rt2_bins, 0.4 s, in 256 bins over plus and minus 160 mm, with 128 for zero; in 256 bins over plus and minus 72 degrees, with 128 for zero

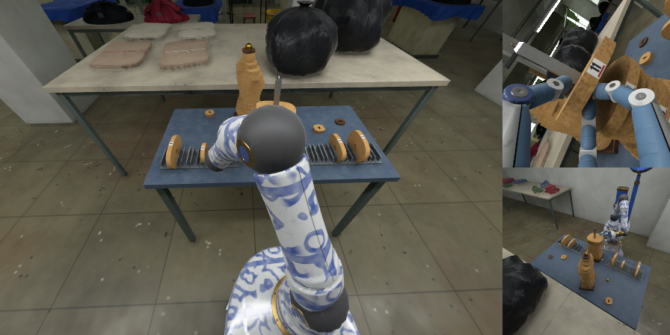R 588 9 250, 67 -74 7, 5 -4 -100, 22, tips 0 -27 147, 11 10 143, -10 10 144. Base. Head -7 49. Camera 18 142 643, 66 -8 -75, -12 -99 0

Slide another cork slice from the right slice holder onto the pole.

0 128 128 119 128 128 128 185 128 130 129 132 129 129 123 129 129 128 128 128 128 128
